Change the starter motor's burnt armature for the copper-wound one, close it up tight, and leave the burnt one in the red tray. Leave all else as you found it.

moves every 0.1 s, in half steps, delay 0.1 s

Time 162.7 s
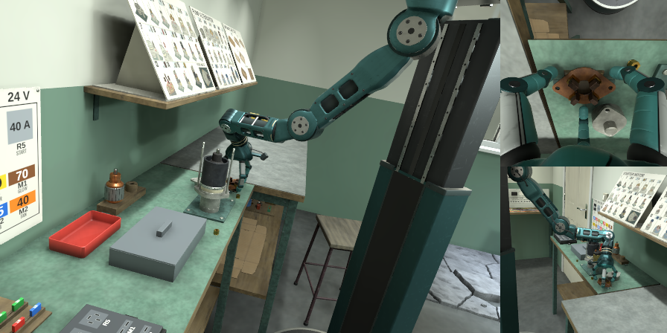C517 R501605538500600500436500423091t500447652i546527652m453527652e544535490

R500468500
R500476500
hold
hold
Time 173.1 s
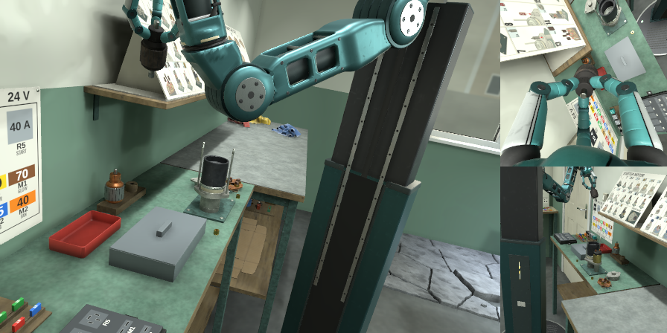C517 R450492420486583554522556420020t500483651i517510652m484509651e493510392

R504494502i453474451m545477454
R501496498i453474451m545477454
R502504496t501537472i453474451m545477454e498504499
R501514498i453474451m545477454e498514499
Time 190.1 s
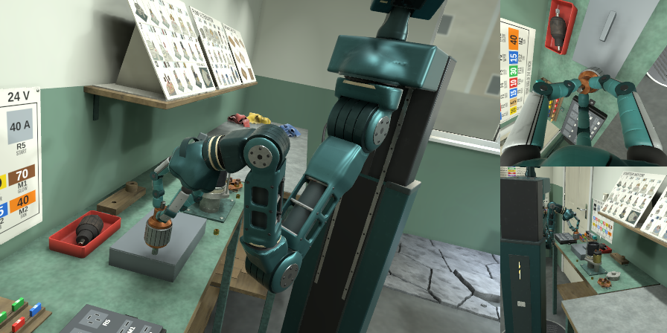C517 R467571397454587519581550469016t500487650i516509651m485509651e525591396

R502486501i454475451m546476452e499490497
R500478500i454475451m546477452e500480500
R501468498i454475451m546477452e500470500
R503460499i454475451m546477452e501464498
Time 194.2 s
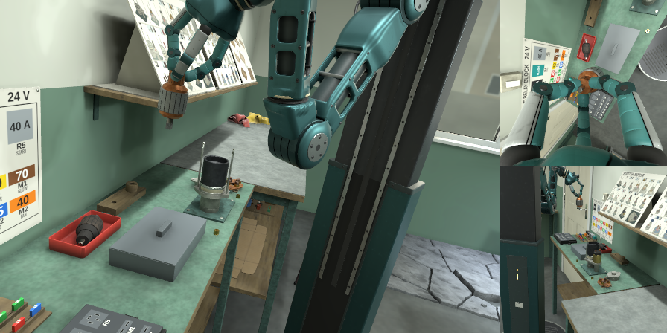C517 R467507409456587523578549462016t500486650i516509651m485509651e525527407

Ri453476448m547478451 B457501444
R509492504i453476448m547478451 B454502436
Ri453476448m547478451 B453502433
R502496496i453476448m547478451 B455502435
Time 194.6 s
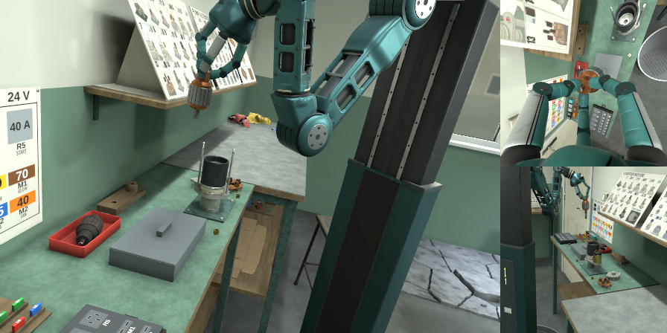C517 R475506439460587529571549450016t500486650i516509651m485509651e531527424

Ri453476448m547478451 B460501442
Ri453476448m547478451 B467501450
Rt500533475i453476448m547478451 B474500461
Ri453476448m547478451 B484500475
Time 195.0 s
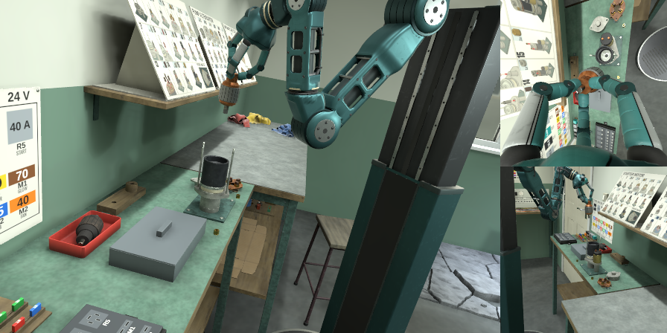C517 R491506472467587537559549436016t500486650i516509651m485509651e542527447

Ri453476448m547478451 B494499490
R496498489i453476447m547478451
R495498491i453476447m547478451
Ri453476447m547478451
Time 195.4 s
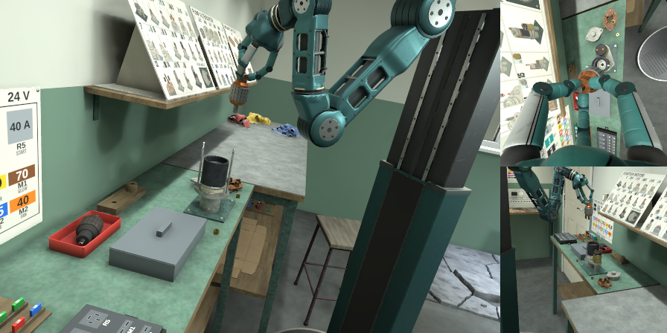C517 R493506475468587537558550435016t500486650i516509651m485509651e543527448

Ri453476447m547478451
Ri453476447m547478451
Ri453476447m547478451
Ri452476447m547478451
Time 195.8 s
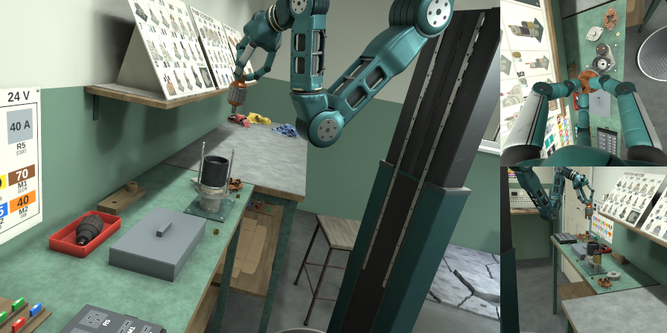C517 R493506475468587538558549435016t500486650i516509651m485509651e543527448

Ri452476447m547478451
Ri452476447m547478451
R502498501i452476447m547478451 B500500500
R500506504500496500500i452476447m547478451
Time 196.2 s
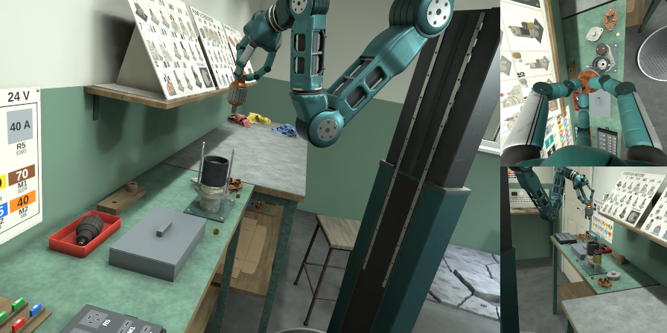C517 R493507475468587538558549435016t500486650i516509651m485509651e543527448

R497520507500492500500i452476447m547478451
R488542512502486501500i452476447m547478451
R482560516500480500500i452476447m547478451
R481572518500476500500i452476447m547478451
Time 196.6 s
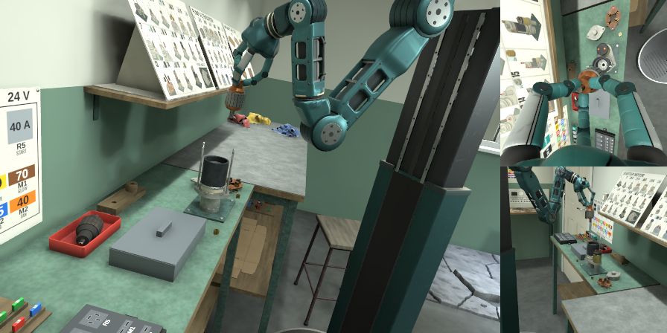C517 R490514477466587536563550440016t500486650i516509651m485509651e552533454

R482576521499476502500i452476447m547478451
R485576520499476502500i452476446m547478450
R488568517497478501500i452476446m547478450
R493552510497482501500i452476446m547478450
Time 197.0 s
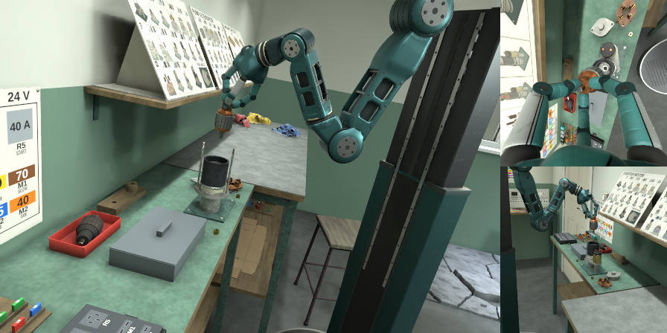C517 R487529481461587529572549450016t500486650i516509651m485509651e564538459

R497532507499488502500i452476446m547478450
R498512504t501533476i452476446m547478451
Rt501533476i452476446m547478451
Rt501533476i452476446m547478451
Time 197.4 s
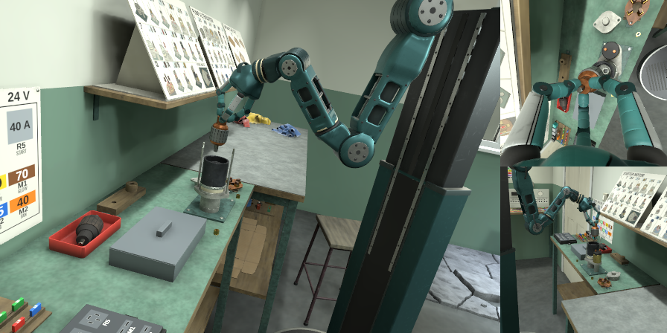C517 R485538483458588524576548456016t500486650i516509651m485509651e572539461

Rt501533476i452476446m547478451
Rt501533476i452476446m547478451
Rt501533476i452476446m547478451
Ri452476446m547478451
R503494499i452476446m547478451
Ri452476446m547478451
Ri452476446m547478451
Rt501532476i452476445m547478450
Rt501532476i452476445m547478450
R503498499500500500500t501532476i452476445m547478450
R504504502499500497500t501532476i452476445m547479450
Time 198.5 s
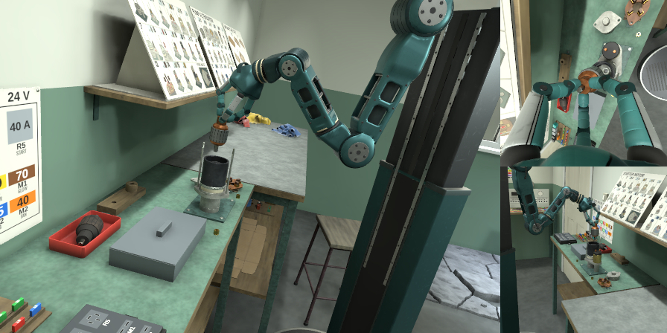C517 R485537483458588524576548456016t500486650i516509651m485509651e572539461

R504516502496502494500t501532476i452476445m547479450
R502530501496502494500t501532476i452476445m547479450
R503542499496502494500t501532476i452476445m547479450
R503552499t501532476i452476445m547479450
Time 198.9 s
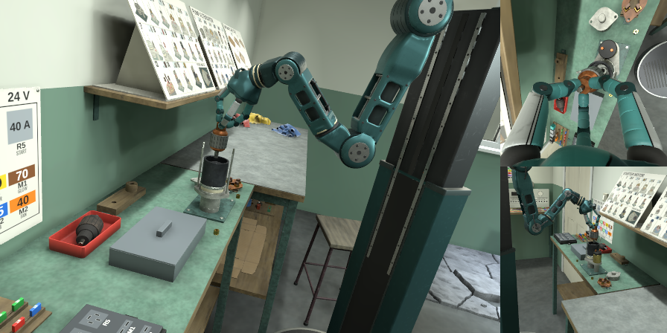C517 R485545483463590522577543454016t500486650i516509651m485509651e573540461

R503552499t501532476i452476445m547479450
R504548500i452476445m547479450
R503538499i452476445m547479450
R503528499500500500500i452476445m547479450
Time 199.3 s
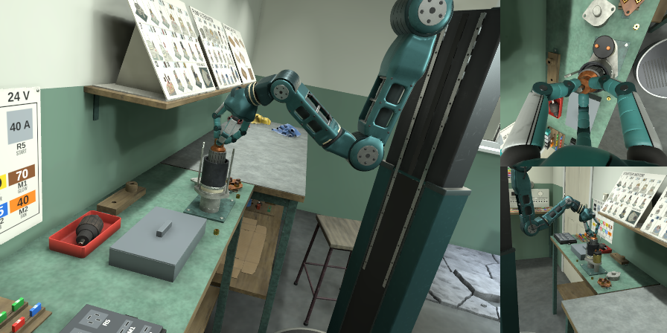C517 R485556483463590522577543453016t500486650i515509651m485508651e579541461

R503520499i452476445m547479450
R503516499i452476445m547479450
R502512501i452476445m547479450
R502506501i452476445m547479450
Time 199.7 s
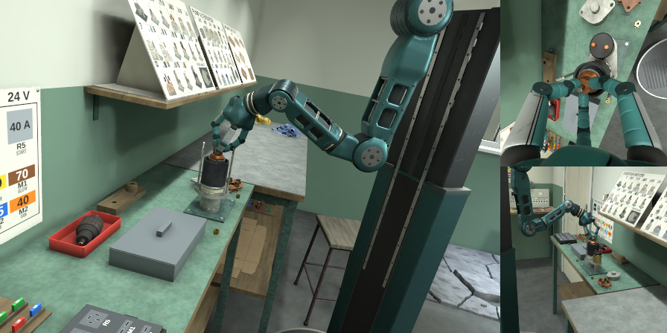C517 R485561483464591522578543454016t500486650i515509651m485508651e581541461

R503500499i452476445m547479450
Ri452476445m547479450
Rt501532477i452476445m547479450
Rt501532477i452476445m547479450
Rt501532477i452476445m547479450
R502496501t501532477i452476445m547479450
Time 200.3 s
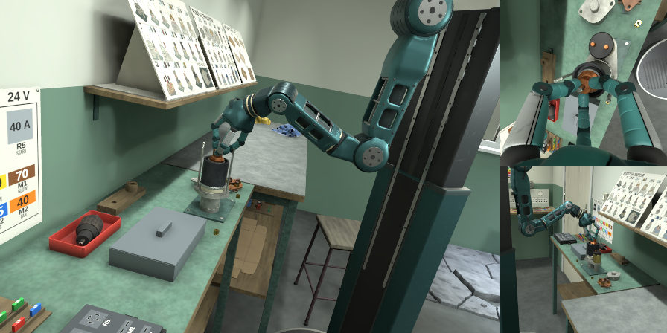C517 R485561483464591522578543453016t500486651i515509651m485508651e582541461

R502500501t501532477i452476445m547479450
R503506499t501532477i452476445m547479450
R503510499t501532477i452476445m547479450
R503510499t501532477i452476445m547479450
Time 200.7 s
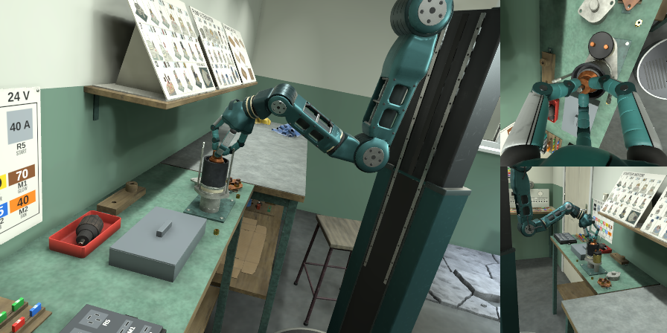C517 R485563483464590522578543453016t500486651i515509651m485508651e582541461

R502508501t501532477i452476445m547479450
R500502500t501532477i452476445m547479450
R503500499t501532477i452476445m547479450
Rt501532477i452476445m547479450
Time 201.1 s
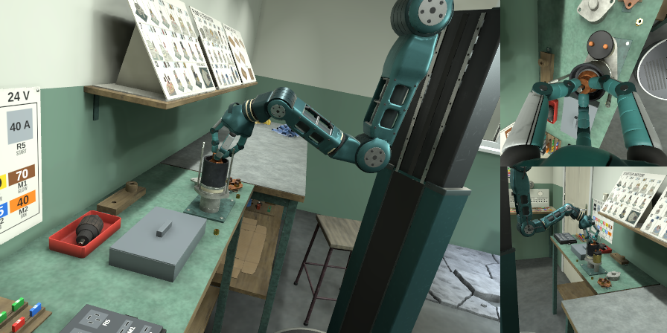C517 R485565483463590522577543453016t500486651i515509651m485508651e583541461

Rt501532477i452476445m547479450
Rt501532477i452476445m547479450
R500504500t500518490i469485478m529486480
Rt500501500i499500500m501500500
Rt500499500i501500500m499500500
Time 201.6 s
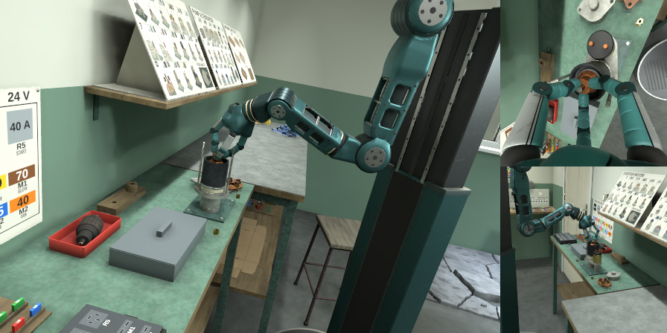C517 R485564483463590522577543454016t500486651i516509651m485509651e583541461

Rt500499500i501501500
Rt500499499i501500499m499500499
Rt500498499i501501499m499501499
Rt500491500i506503500m494504500
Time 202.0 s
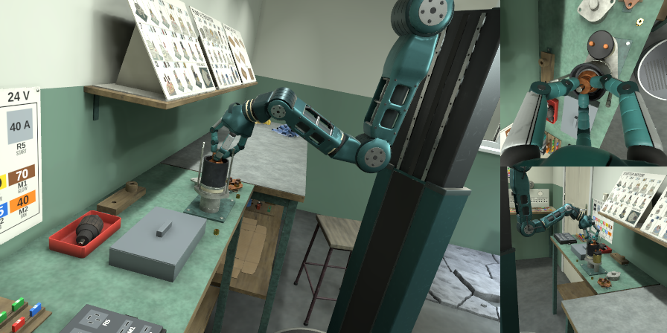C517 R485565483463590522577543454022t500483651i518511651m483510651e583541461

Rt500488501i507504501m492504501
Rt500488502m494503501
Rt500495502i502501501m498501501
R500496500t500500501
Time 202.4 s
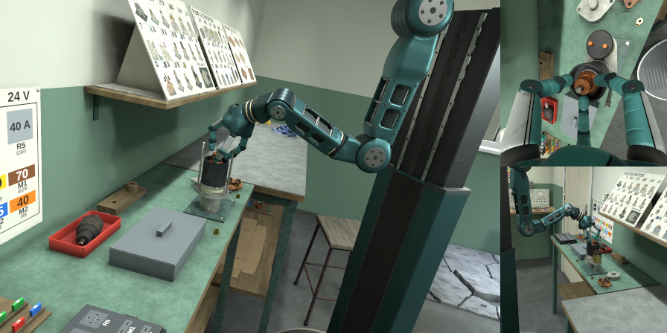C517 R485565483463590522578543453040t500470652i525514652m476514652e583541461

R503488499t500502500
R503478497
R506466496t500501500
R506456496
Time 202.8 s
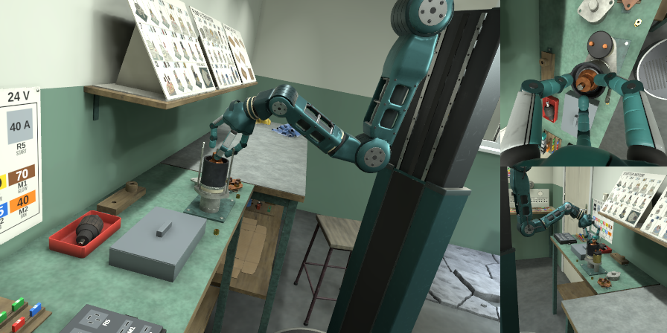C517 R486562483463590522577543453038t500472652i524514652m477514652e583541461

R503446497
R503448499
R500460500
R500476500
